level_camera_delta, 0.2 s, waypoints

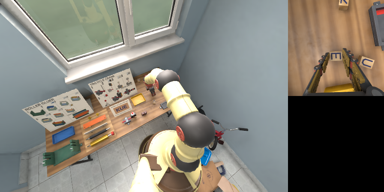R 104 946 562, 24 97 10, 34 1 -94, 43. Base. Camera 988, 0 88 48, 100 0 0

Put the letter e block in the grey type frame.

R499495499500500500491 B500500500
